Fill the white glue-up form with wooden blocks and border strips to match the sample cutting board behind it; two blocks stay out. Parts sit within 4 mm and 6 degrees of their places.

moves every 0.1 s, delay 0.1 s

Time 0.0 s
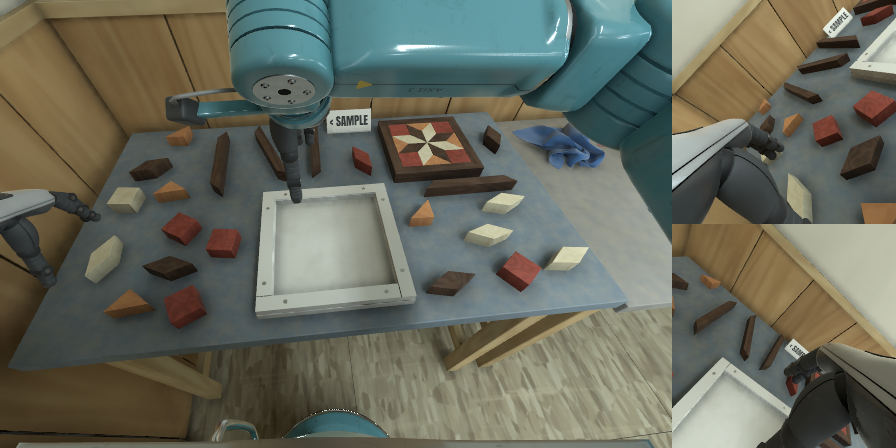C553 R490571328500600500499500600096t515488623i521606624m504606625e564529305 L400596310500600500500500400096t515512623i521394624m504394625e398601238

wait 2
R499502498498500501500
R497505495496501502500
R496508492493501503500e501500500
R494511489490502505500e501500500
R493513486487503507500e502501500
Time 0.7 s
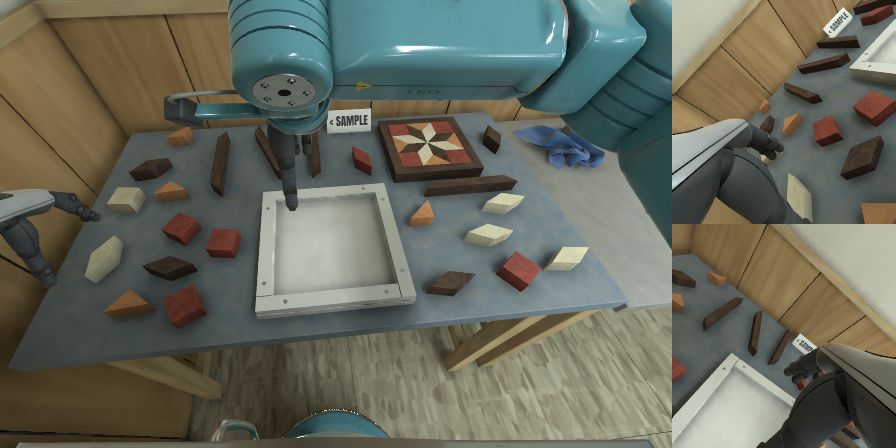C553 R488573325496600492500508600096t515488623i521606624m504606625e563529305 L400596310500600500500500400096t515512623i521394624m504394625e398601238

R491515482484504508500e502505501
R489515478481505509500e502506501
R487514474477507511500e501506501
R485511471475510512500e503503500
R483509469472512512500e503504500
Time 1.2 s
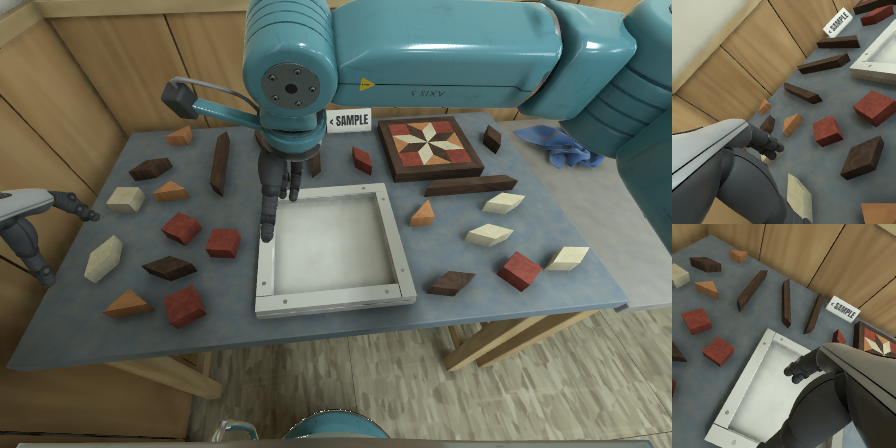C553 R482580312478589461506542591096t515488623i521606624m504606625e564531305 L400596310500600500500500400096t515512623i521394624m504394625e398600238

R481504469470515512500e501508501
R478499470467518513500e503509501
R476493472464520513500e504507500
R475486477462523512500e504508500
R474481483460526511500e505510500
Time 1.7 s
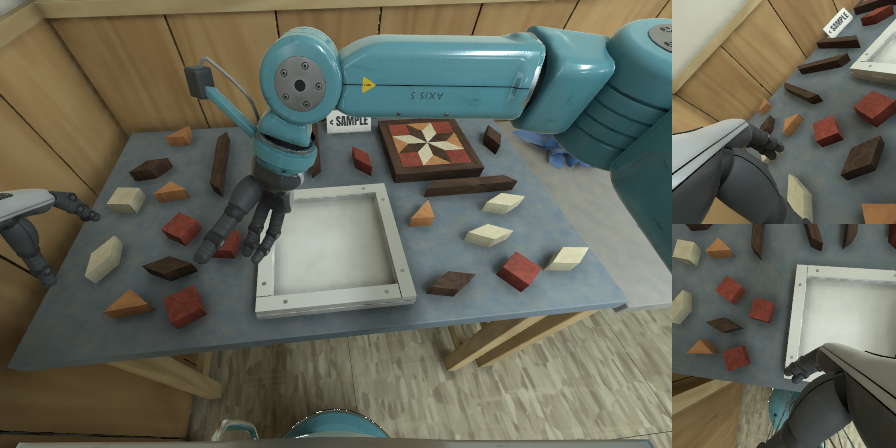C553 R469579295443546432513587547096t515488623i521606624m504606625e565535305 L400596310500600500500500400096t515512623i521394624m504394625e398601238

R474476493458528510500e506510500
R473469503456530510500e506510500
R475461513455531513500e509512500
R479453526454533516500e514514499
R488447540454534519500e518516498
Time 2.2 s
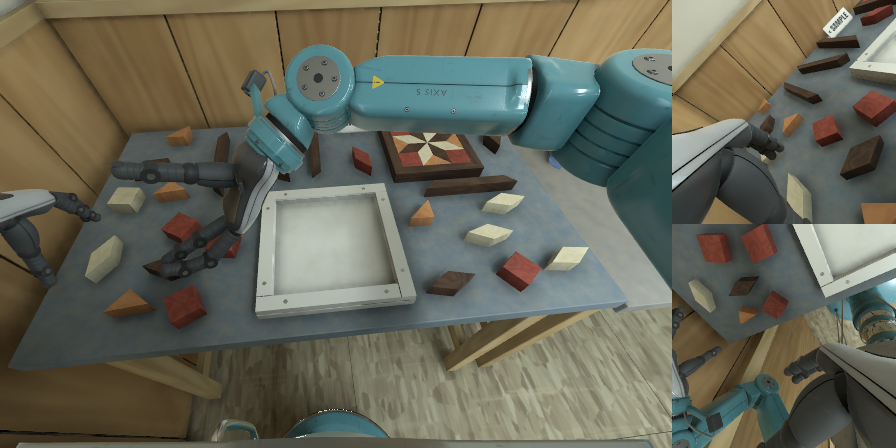C553 R454559297409483463497594466096t515488623i521606624m504606625e568540305 L400596310500600500500500400096t515512623i521394624m504394625e398601238

R500446553454535520500e522517497
R513455563454536518500e525518495
R525470569454536515500e526518493
R535488569453535511500
R542507563453533507500
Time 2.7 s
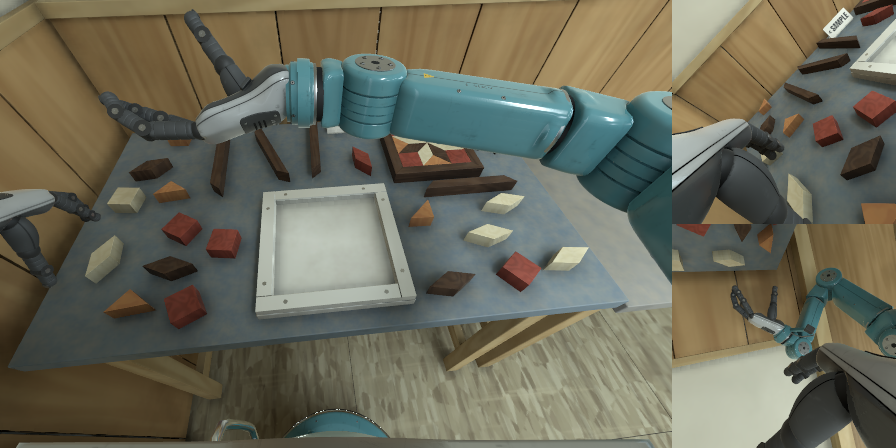C553 R459537332423461551437533430096t515488623i521606624m504606625e579547303 L400596310500600500500500400096t515512623i521394624m504394625e398601238

R546524554453530503500e524516491
R548537541453527500500e523515490
R548546526454523498500e521514489
R548548514454521497500e520511489
R548546505455519496500e518507490
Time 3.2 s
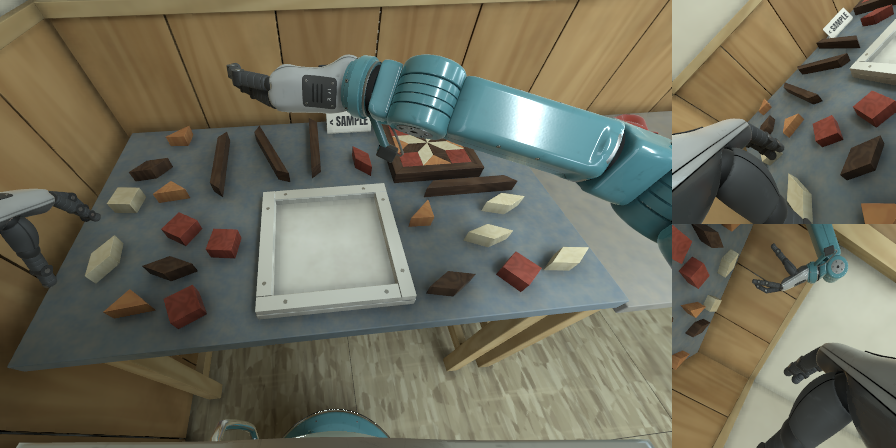C553 R486556355462526589408484465096t515488623i521606624m504606625e592555298 L400596310500600500500500400096t515512623i521394624m504394625e398601238

R546541498456518497500e517504491
R544535491458517497500e515502491
R540529484462516497500e514501492
R536523479465513497500e513501492
R532519476468511497500e511501493
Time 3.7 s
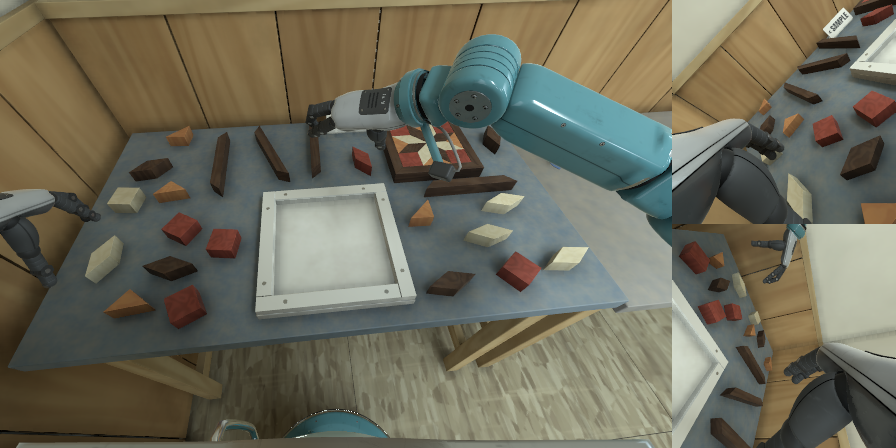C553 R510578349489584552403480511096t515488623i521606624m504606625e601558293 L400596310500600500500500400096t515512623i521394624m504394625e398601238

R528514475472509497500e509500494
R523510476476507497500e509500494
R519506478480505497500e506500496
R516504482484504497500e505500496
R512502485488503498500e504500497
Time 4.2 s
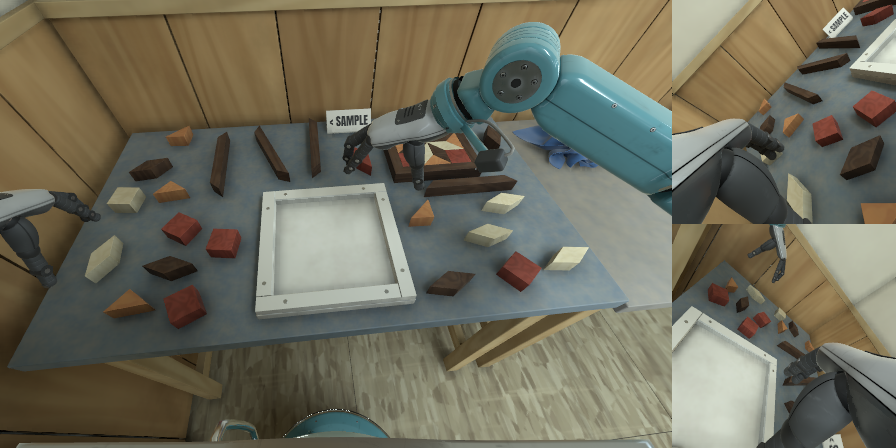C553 R524584335498599511405494531096t515488623i521606624m504606625e606558289 L400596310500600500500500400096t515512623i521394624m504394625e398601238

R508501490491502498500
R505501494495501499500
hold
hold
hold
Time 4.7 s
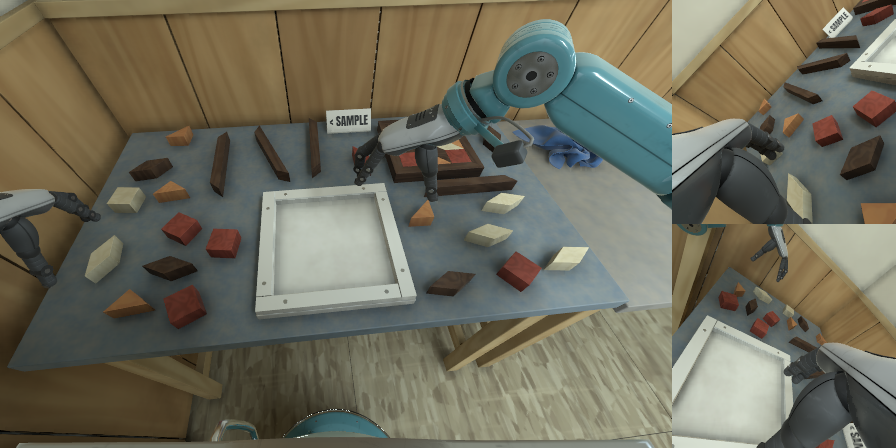C553 R527585331500600500406500533096t515488623i521606624m504606625e608558288 L400596310500600500500500400096t515512623i521394624m504394625e398601238

L508501504500503500500t500495501i500505501m500506500e495496499
L518503509500506500500t500489501i500511501m500511500e490492499
L528504515500508500500t500489501i500512501m500512500e486488502
L535506518500510500500t500488500i500512500m500512500e490490510
L542507521500513500500t500488500i500511500m500512500
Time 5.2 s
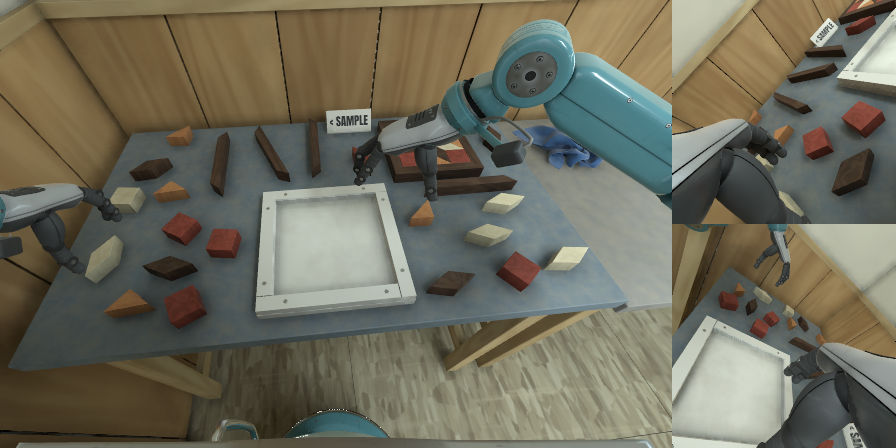C553 R527585331500600500406500533096t515488623i521606624m504606625e608558288 L409598315499600500491500400080t515501624i521406626m504405625e395598239

L546507523500514499500t500495500i500499500m500503500
L547506524501514499500t500489500i500506500m500504500
L547506524501514499500t500498500i500502500
L547507525501514499500t500496500i500503500m500505500
L547507525501515500500t500499500i500501500m500501500
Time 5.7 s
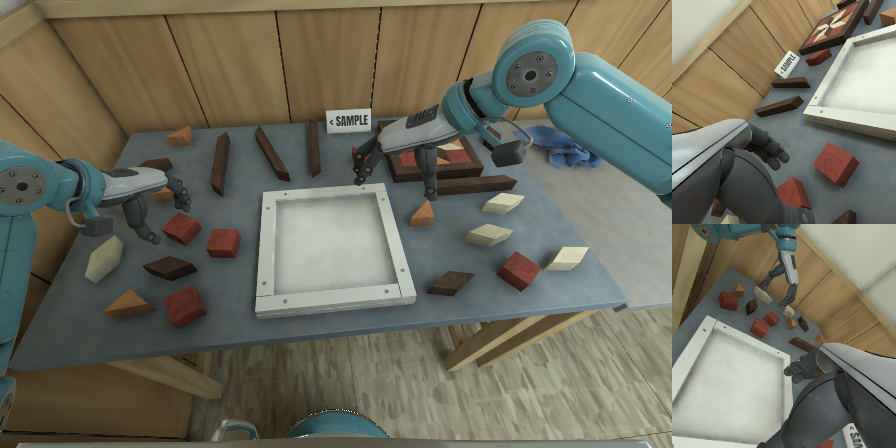C553 R527585331500600500406500533096t515488623i521606624m504606625e608558288 L433601327500600500467499406060t515489624i521415626m504414625e398597252

L547507524500515500500t501485498i500509499m500505499
L547506524500514499500t500499500i500501500m500502500e528501529
L547506524501514499500t500497500i500502500m500503500e530500528
L546506524501514500500t499507500i500498500m500500501e529497526
L542506522501513500500t500505500
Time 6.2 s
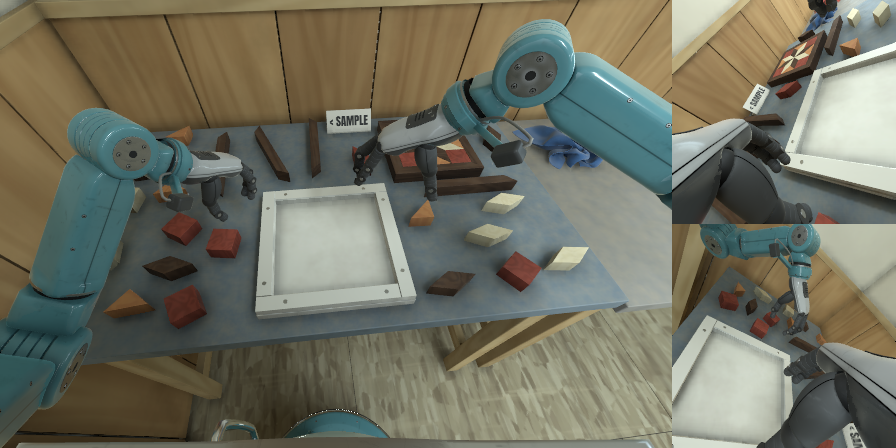C553 R527585331500600500406500533096t515488623i521606624m504606625e608558288 L458605340500600500443499418051t515484624i521418626m504418625e411597269

L537505519501511499500m500499500
L529505514500509499500
L521503510500507500500
L511501506
hold
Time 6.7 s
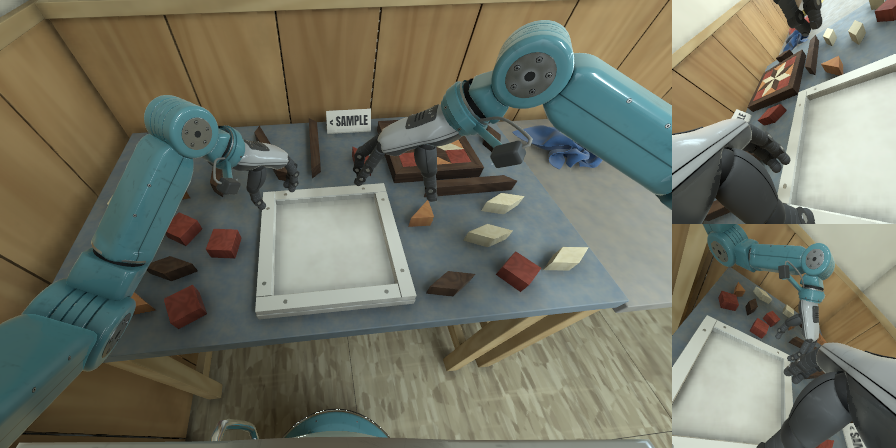C553 R527585331500600500406500533096t515488623i521606624m504606625e608558288 L474608348499600499430499429056t515489624i521418625m504418625e423594279

hold
hold
B501502495
B503508481
B505514465
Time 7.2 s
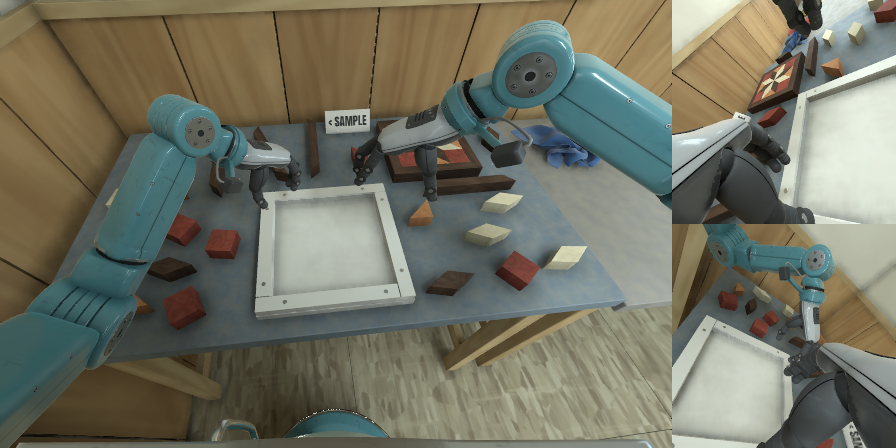C553 R527585331500600500406500533096t515488623i521606624m504606625e607558289 L474607348499600500430500429056t515489624i521418625m504418625e423593279

L499501500 B506518456
B506517459
B504511472
hold
hold
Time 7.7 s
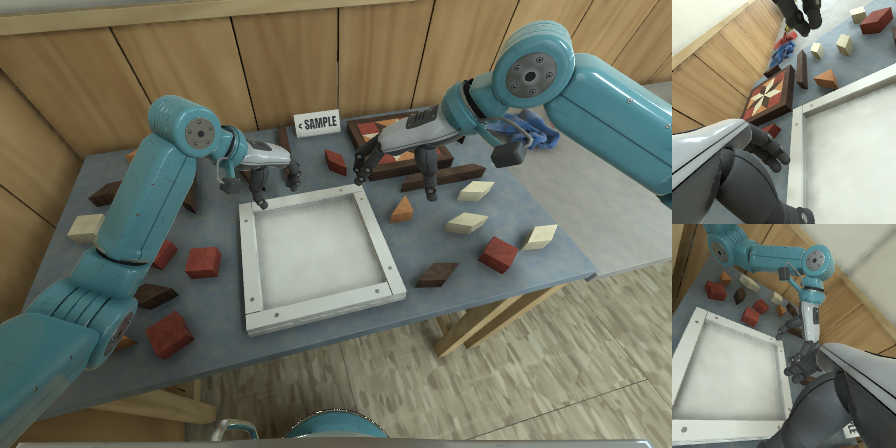C553 R527585331500600500406500533096t515488623i521606624m504606625e608558288 L474608348500600500430499429056t515489624i521418625m504417625e424593279

hold
hold
hold
hold
R504502501500504500500t500501501i500499501m500498500 L493500501500496500500
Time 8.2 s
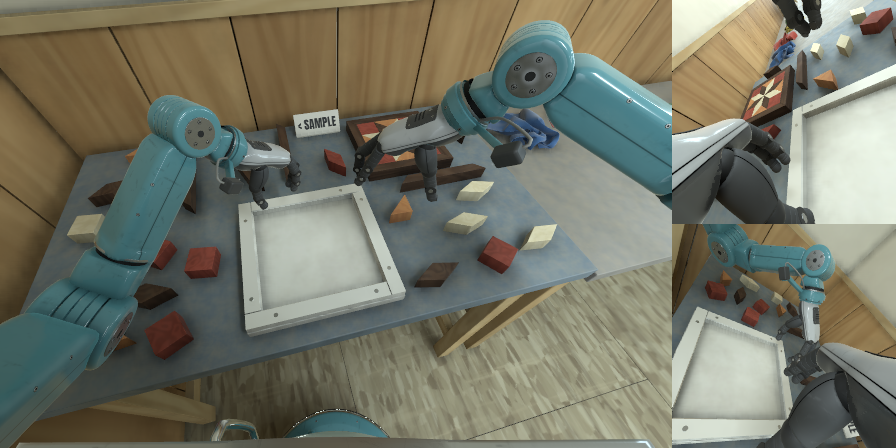C553 R527585331500600500406500533096t515488623i521606624m504606625e608558288 L474608348500600500430500429056t515489624i521418625m504417625e423593279

R508505503500508500500t500507501i500493501m500493500 L485500503500492500500
R513507504499511500500t500511501i500488501m500488500 L477501504500488500500
R517509505499514500500t500515501i500486501m500488500 L471501506500485500500
R519511507500517500500t500513500i500488500m500488500 L467501507500483500500
R520512507500519500500t500512500i500489500m500488500 L464501507500481500500
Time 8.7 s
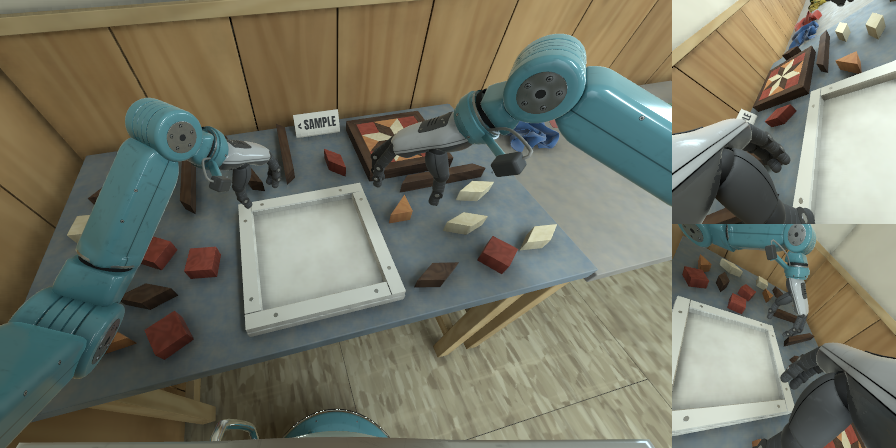C553 R533589333500600500414500550076t515501624i521592626m504594625e611559285 L463608350500600500445500416056t515489624i521418625m504417625e420594277

R521512507500519500500t500505500i500498500m500498500 L463501507500480500500
R521511507500519500500t501517499i500490499m500494499 L463501507500480500500
R521511507500519500500t500502500i500497500m500496500 L463501507500481500500
R521511507500519500500t500510500i500493500m500495500 L463501507500481501500
R521512507500519500500t499495500i500502500 L464501507500481501500
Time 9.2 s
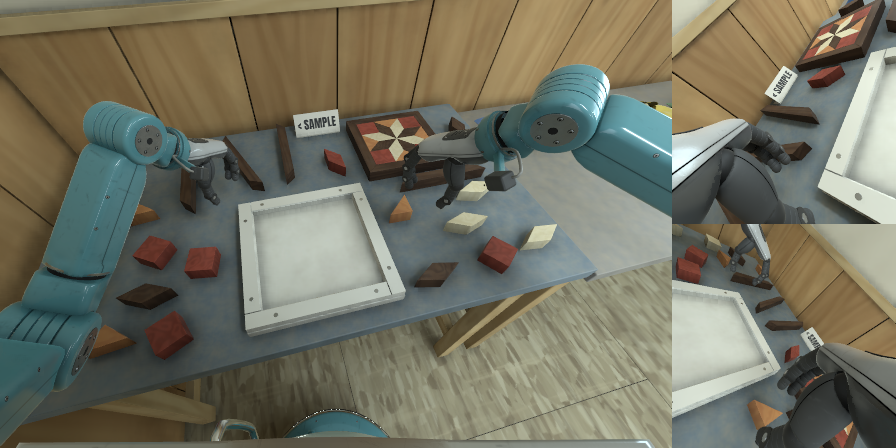C553 R544595337499600500437500577051t516516624i521580625m504583625e618561278 L444608354501600500478500402056t515489624i521418625m504417625e414595273

R521512507500519499500 L464501507500480501500
R521512507500519499500 L463501507500480500500
R521512507500519500500 L463501507501481500500
R521512507500519500500 L463501507501481501500
R521511507500519500500 L464501507500481501500
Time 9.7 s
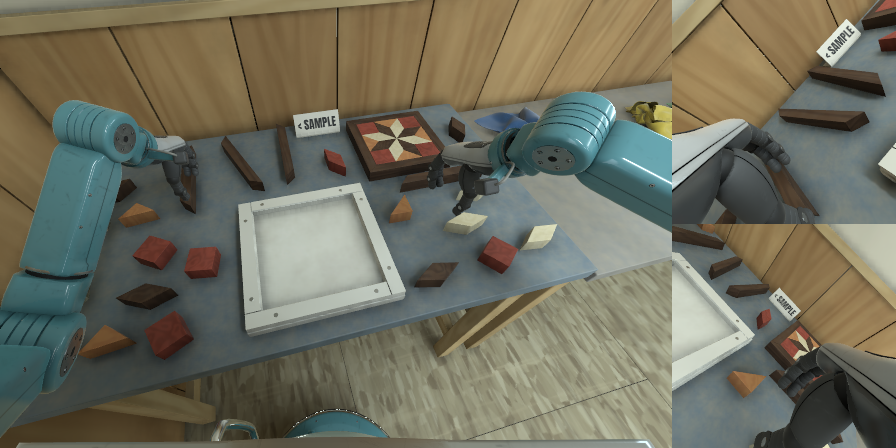C553 R555601341499600499467500595055t515512624i521582625m504582625e621563274 L424609358500600500514500401056t515489624i521418625m504417625e410594271

R521511507500519499500 L464501508500480500500
R521512507500519499500 L464501508500480500500
R520514507500519500500 L463501507500481500500
R520515507500518500500e500503498 L463501507500481501500
R519520507500517499500 L464501507500481501500
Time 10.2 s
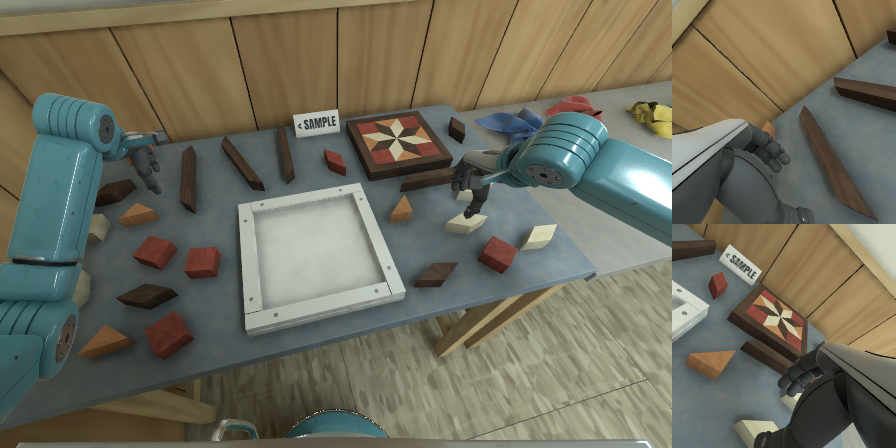C553 R566608344499600500502500600055t515512624i521582625m504582625e621565271 L404610361501600500548499412056t515489624i521418625m504417625e409591274

R517524506501515499500 L464501507500481501500
R511525503500510500500 L463501507500480501500
R505521501500505500500 L463501507501480500500
R501513501 L464502507501481500500
L464504507500481501500
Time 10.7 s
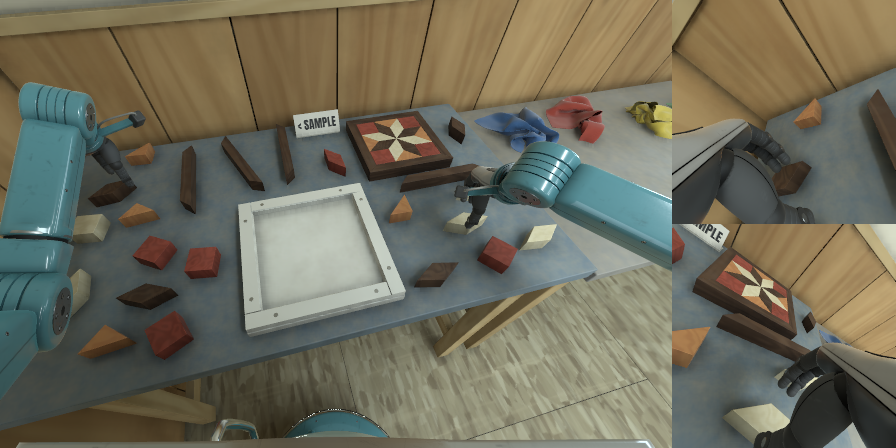C553 R573619346500600500521500598055t515512624i521582625m504582625e620569270 L385610365501600500576499435056t515489624i521418625m504417625e409586279

L466509507500482501500
L471514507500485501500
L481519505500490501500
L490519502501494501500
L496513501
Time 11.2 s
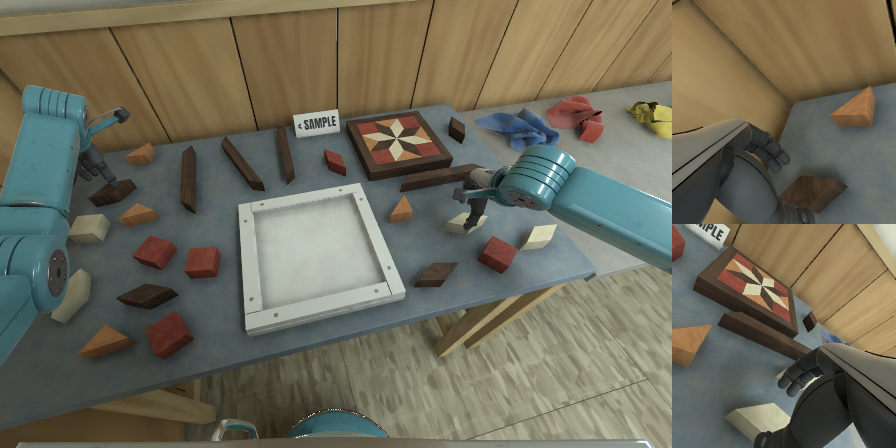C553 R572620346500600500521500598055t515512624i521582625m504582625e620570270 L370617368500600499591499458056t515489624i521418625m504417625e410577287

hold
hold
hold
R501501499
R503503499
R503504498
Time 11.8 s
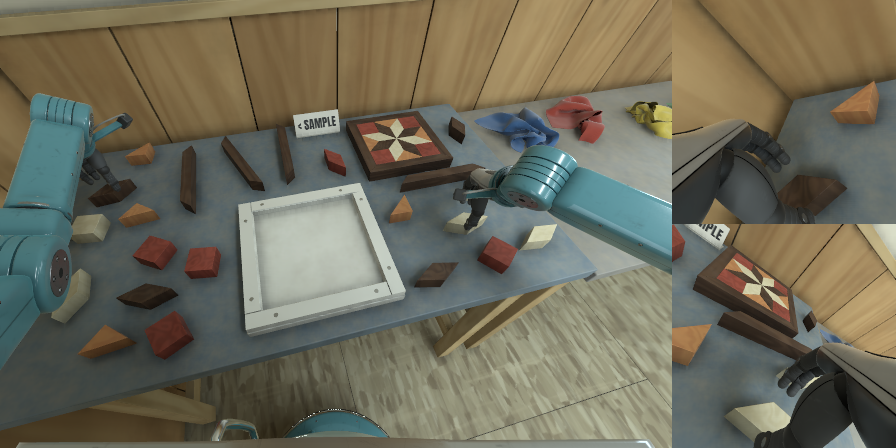C553 R573620346500600500521500598055t515512624i521582625m504582625e620570270 L370619368500600500591500459056t515489624i521418625m504417625e410577287

R503504498
R501505499
R501506499500501500500
R500506500
R500506500
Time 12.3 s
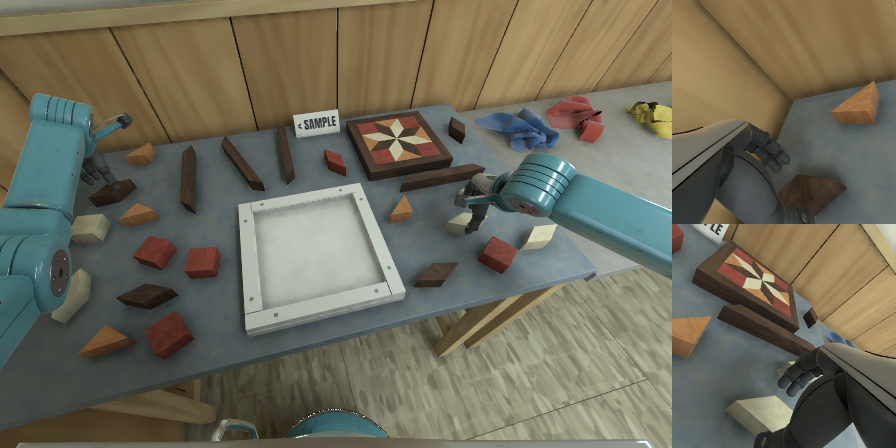C553 R574622346500600500522500598055t515512624i521582625m504582625e620570269 L370619368500600500591500459056t515489624i521418625m504417625e410577287

R500505500
R500505500
R499506500
R499506500
R500506500
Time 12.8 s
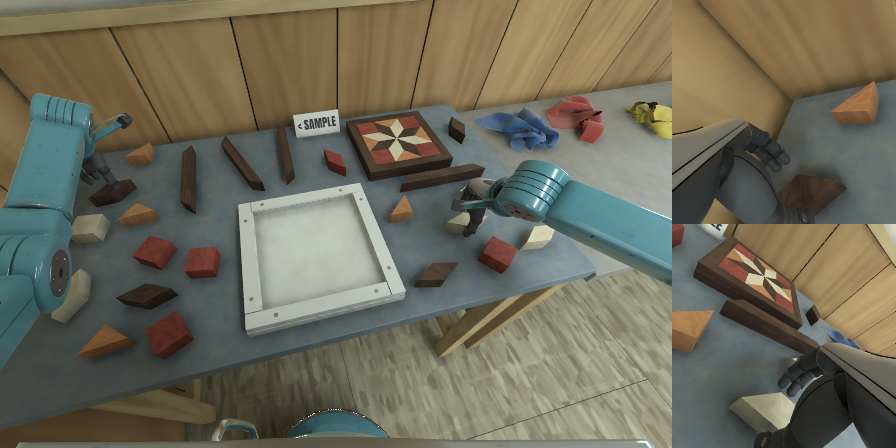C553 R574625346500600500522500598055t515512624i521582625m504582625e620572269 L370619368500600500591500459056t515489624i521418625m504417625e410577287

R501505500
R500505500
R500505500
R500506500
R500506500
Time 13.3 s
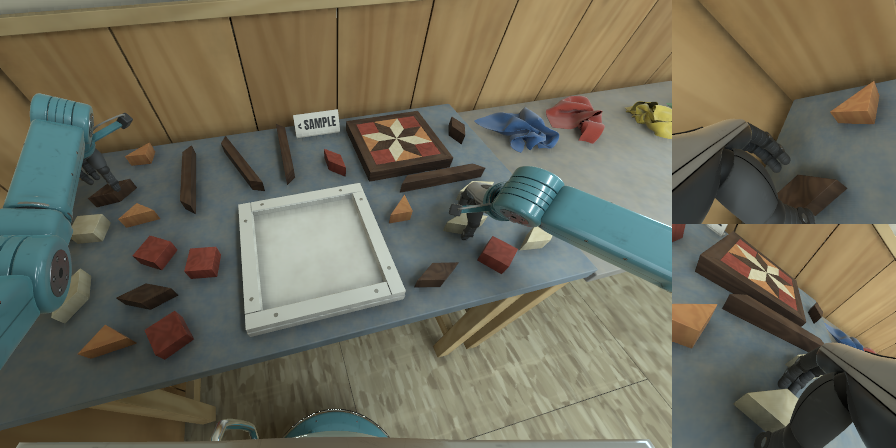C553 R574628346500600500522500597055t515512624i521582625m504582625e619573269 L370619368500600500591500459056t515489624i521418625m504417625e410577287

R500506500
R500500500
hold
Rm500501500
hold
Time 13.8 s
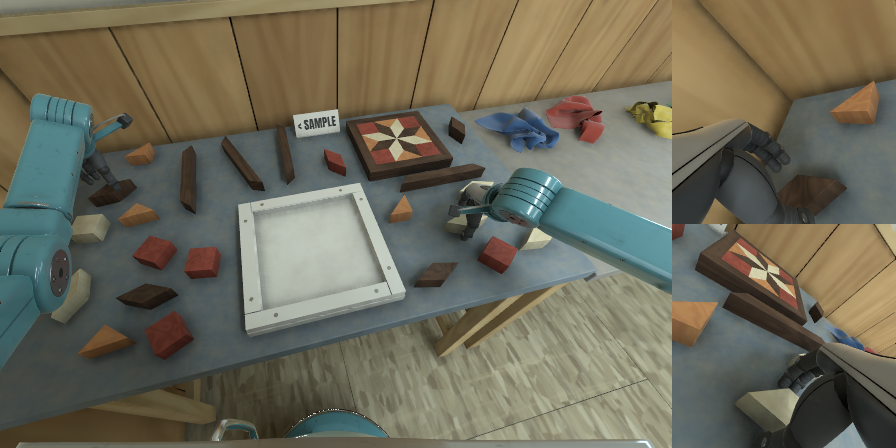C553 R574629346500600500522500598055t515511624i521582625m504582625e619573269 L370619368500600500591500459056t515489624i521418625m504417625e410577287

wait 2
R500496499500499500500t500502500i500498500m500499500
R500492499t500505500i500495500m500496500
R500490499t500505500
R500491500t500505500i500495500m500495500
Rt500504500i500495500m500496500
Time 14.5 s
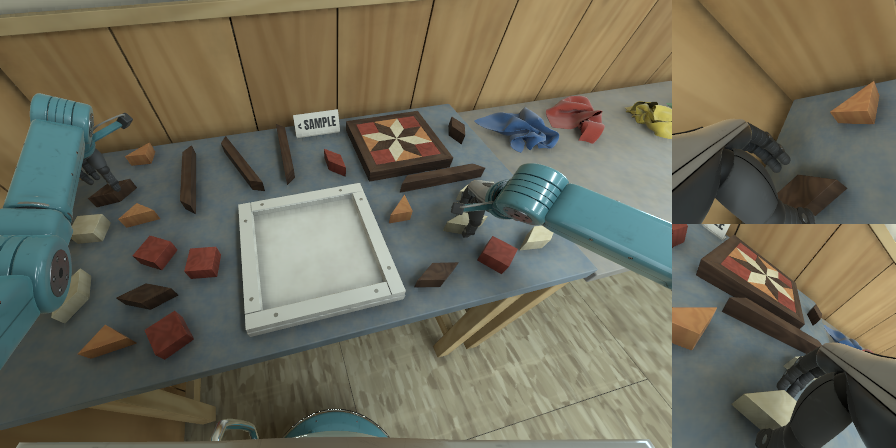C553 R574626345500600500521500598048t515516624i521578625m504579625e620572268 L370619368500600500591500459056t515489624i521418625m504417625e410577287

Rt500504500m500496500
Rt500503500i500496500m500496500
R500499500t500504500i500496500m500496500
Ri500496500m500496500
Rt500504500i500496500m500496500
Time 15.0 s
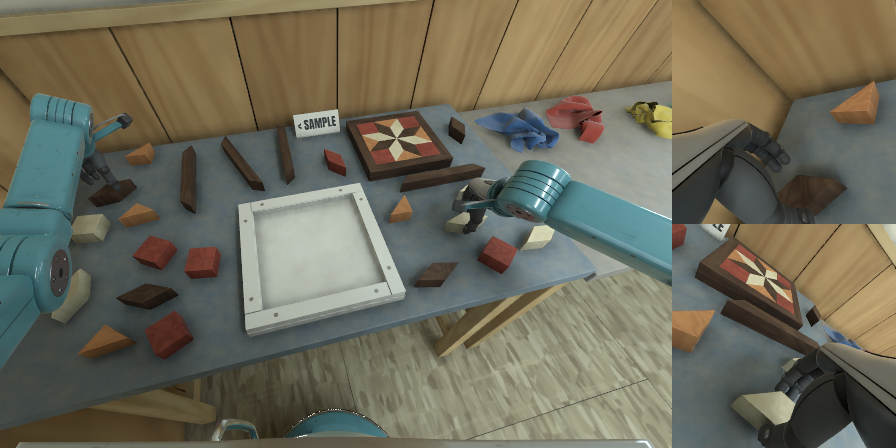C553 R574625346500600500521500598036t515521624i521571625m504573625e620572269 L370619368500600500591500459056t515489624i521418625m504417625e410577287

Rt500499500i500501500m500496500
Ri500501500m500496500
Rt500506499i500497499m500499500
Rt501513498i500492499
Rt501518496i500489498m500498499
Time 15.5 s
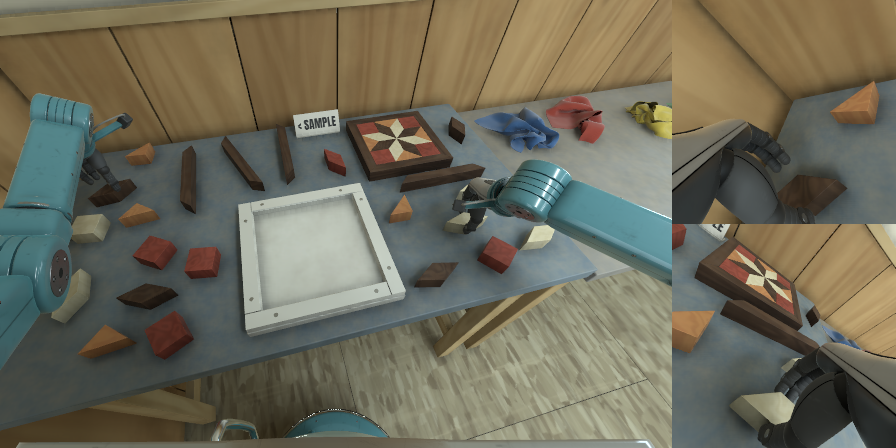C553 R574625346500600500521500598034t515521624i521570625m504570625e620572268 L370619368500600500591500459056t515489624i521418625m504417625e410577287

R500499500m500496498
R500491500i499489498m500494498
R499480500i499489497
R497469499500499500500
R492463497500496500500
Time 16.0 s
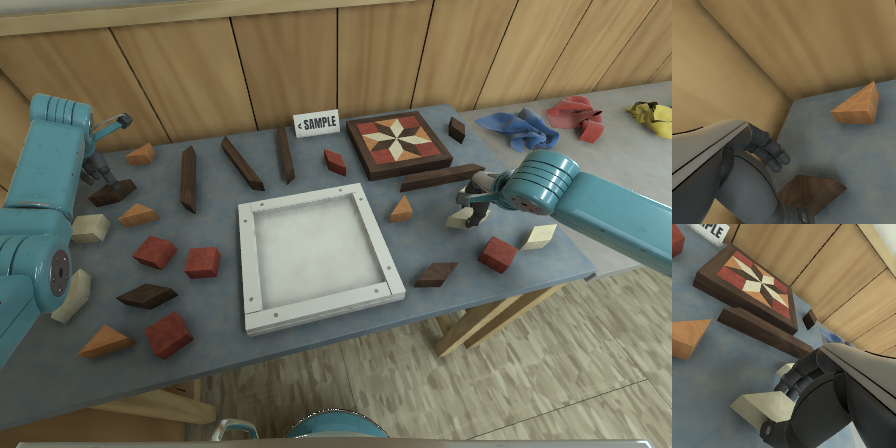C553 R574619345500600500521500598031t515523624i521569625m504570625e620570269 L370619368500600500591500459056t515489624i521418625m504417625e410577287

R479468493500491500500
R466478489499486500500
R458488487499482500500e492499512
R457495486500481500500e490501512
R457499485500482500500e488504512
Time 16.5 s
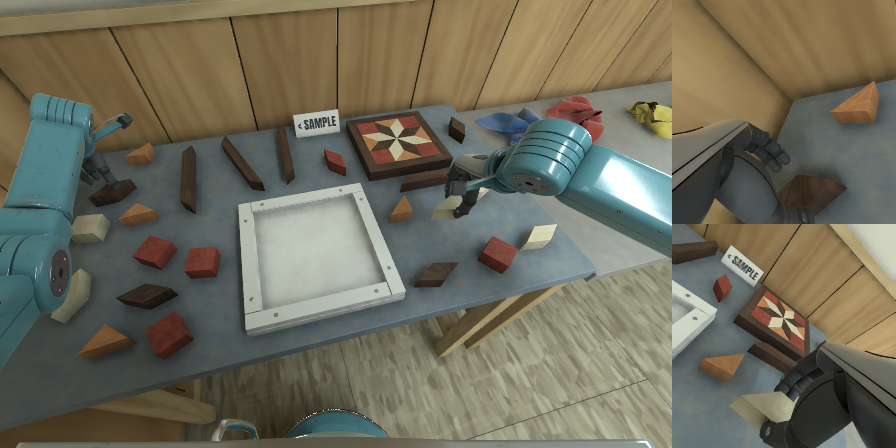C553 R558607340500600500498500600031t515523624i521569625m504570625e619567273 L370619368500600500591500459056t515489624i521418625m504417625e410577287

R457500485500482500500
R457500485500482500500
R457500485500481500500
R457500485500481501500
R457500486500482501500
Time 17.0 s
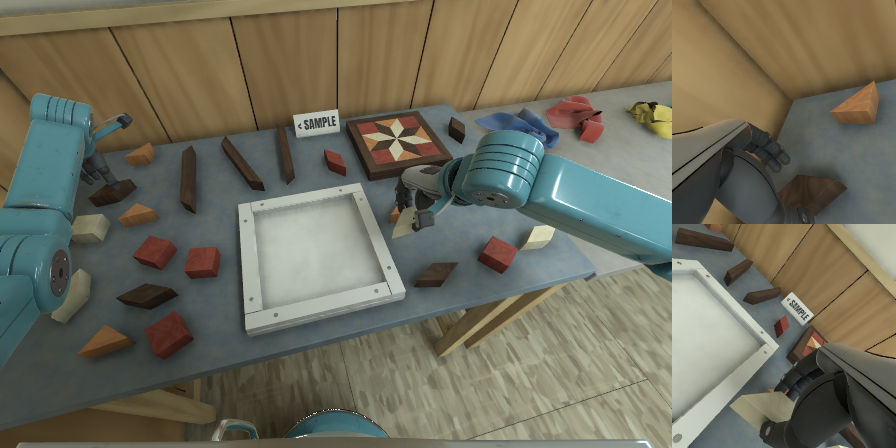C553 R535607333501600500465500594031t515523624i521569625m504570625e611570280 L370619368500600500591501459056t515489624i521418625m504417625e410577287

R457500485500482500500
R457500485500482500500
R458500486500482500500e476500516
R458500486499482500500
R457500485499482501500
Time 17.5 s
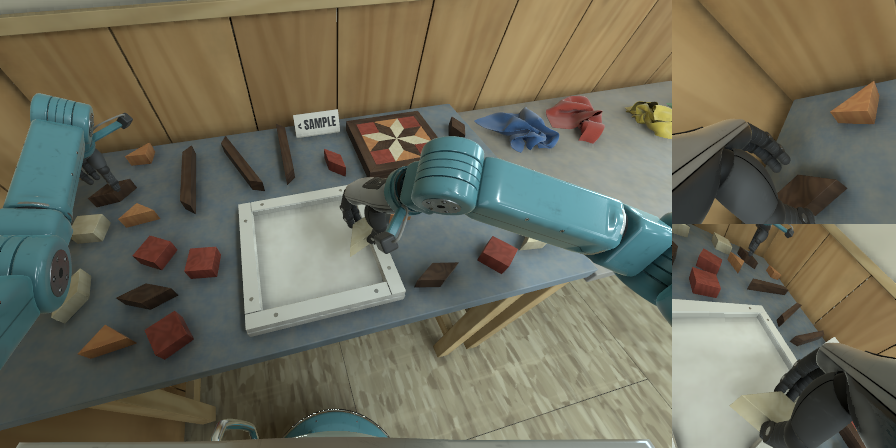C553 R513607325501600500436500577031t515523624i521569625m504570625e599573288 L370619368500600500591501459056t515489624i521418625m504417625e410577287

R457500485500482501500
R462502487500483500500
R466504488500485500500
R475507491500489501500
R483508494500493501500
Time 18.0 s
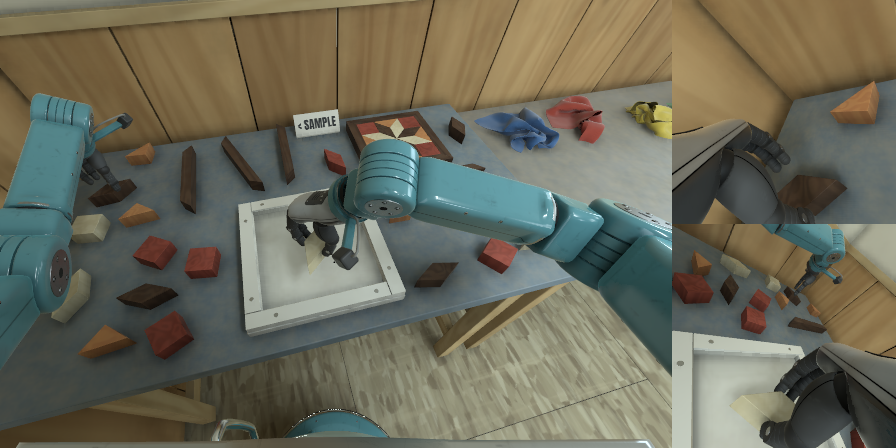C553 R492608318501600500416501554031t515523624i521569625m504570625e584574294 L370619368500600500591500459056t515489624i521418625m504417625e410577287

R492506497
R497502499
hold
hold
R501502502
R501504503500502500500
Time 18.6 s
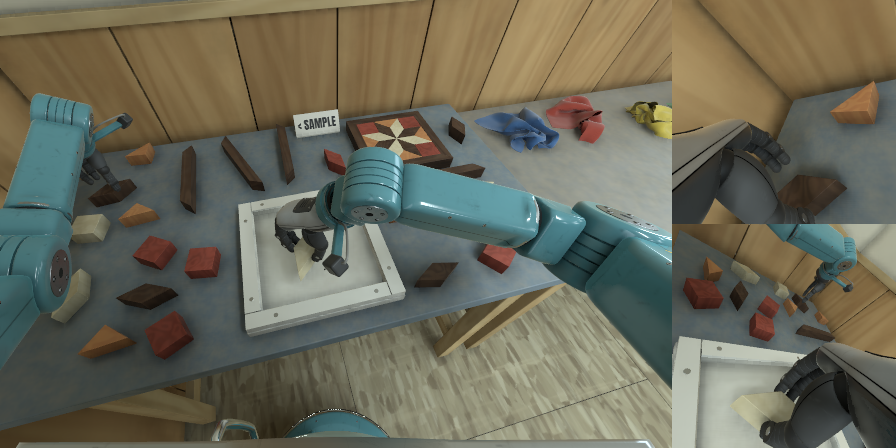C553 R489610317500600500414500551031t515523624i521569625m504570625e581575295 L370619368500600500591500459056t515489624i521418625m504417625e410577287

R501509502
R501513500
R501515500
R500514500
R500513500
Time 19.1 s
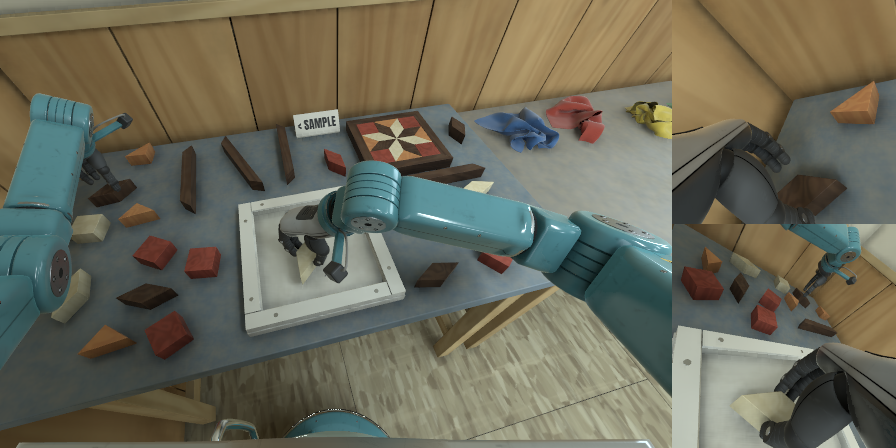C553 R489616317500600500415500552031t515523624i521569625m504570625e581577293 L370619368500600500591500459056t515489624i521418625m504417625e410577287

R500511500
R500508500
R500505500
hold
R500501500
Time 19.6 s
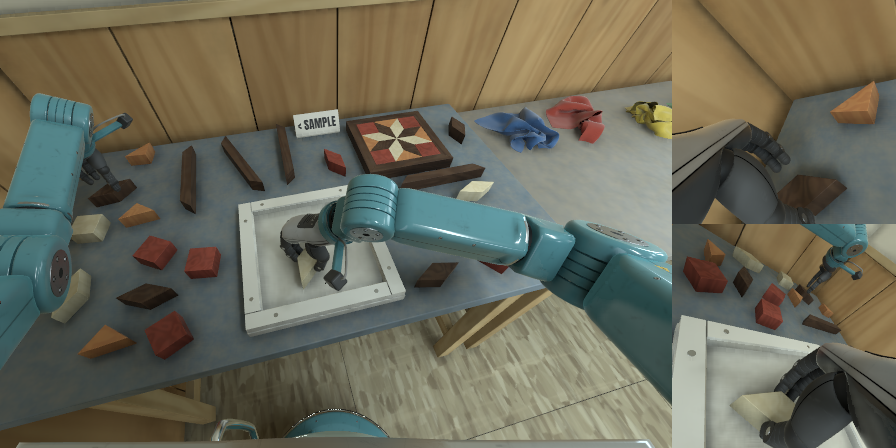C553 R489620317500600500415500552031t515523624i521569625m504569625e581580292 L370619368500600500591500459056t515489624i521418625m504417625e410577287

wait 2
Rt501508499i500495499m500498499
Rt500501500i500500501m500500501
Rt500499500i500501500m500501500
Rt500499500i500502500m500502500
Rt500498500m500502500
Rt500498500i500503500m500503500
Rt500491500i500509500m500509500
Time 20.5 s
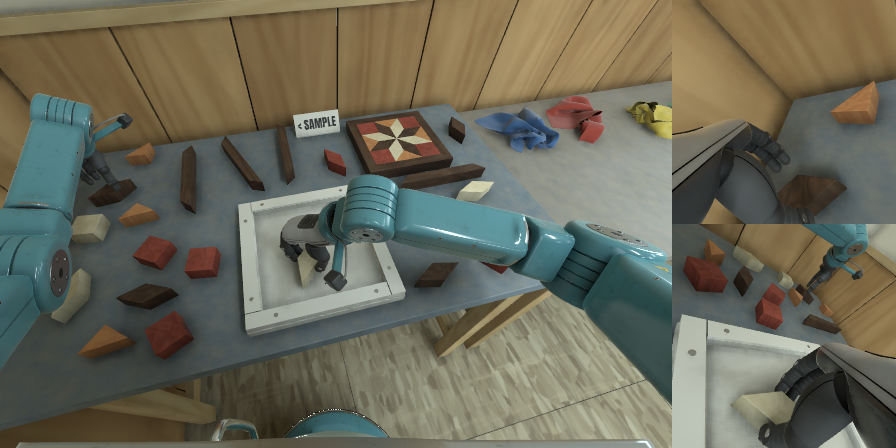C553 R490621317500600500415500552036t515520624i521571625m504571625e581580292 L370619368500600500591500459056t515489624i521418625m504417625e410577287

Ri500510500m500510500
Ri500508500
hold
hold
hold
hold
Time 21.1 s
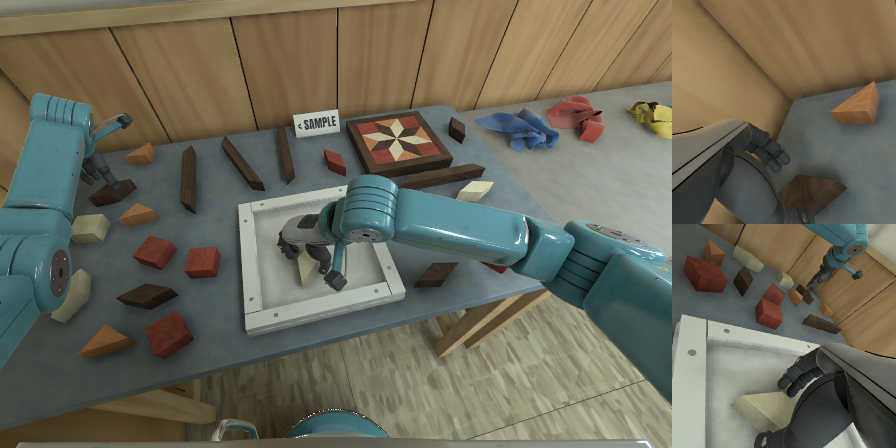C553 R489621317500600500415500552055t515511624i521582625m504582625e581580292 L370619368500600500591500459056t515489624i521418625m504417625e410577287

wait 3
R500495500
R500486500
R508479501e509487505
R523477504
R538482507500501500500
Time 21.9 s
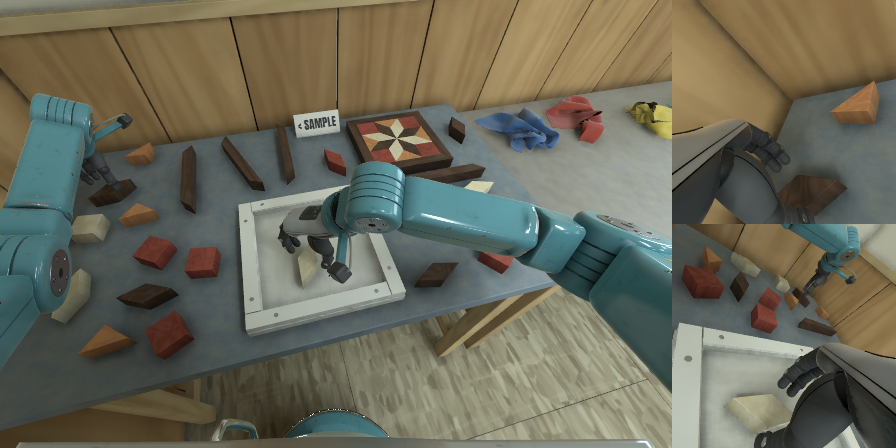C553 R492614318500600500415500552055t515511624i521582625m504582625e583577293 L370619368500600500591500459056t515489624i521418625m504417625e410577287

R547490508
R552496508500502500500
R553499509
R553500509
R553500509499501500500
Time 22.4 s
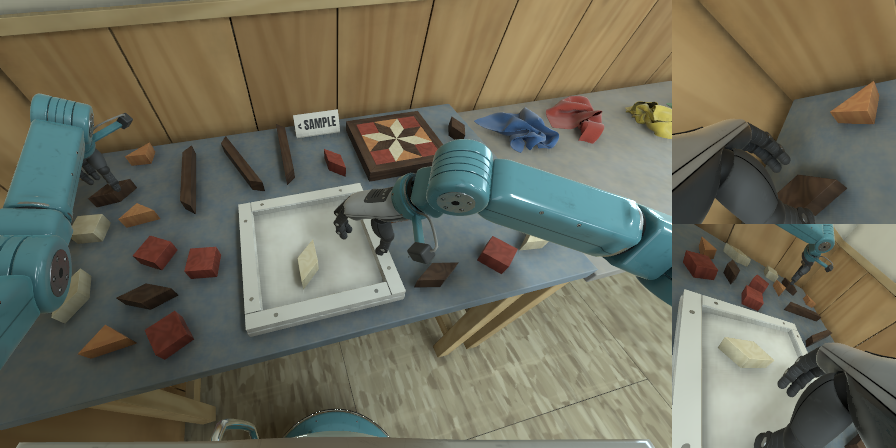C553 R518610322500600500416499554055t515511624i521582625m504582625e604571286 L370619368500600500591500459056t515489624i521418625m504417625e410577287

R554500509500502500500
R554500509500502500500
R553500509
R553501509499502499500e525482475
R553501509
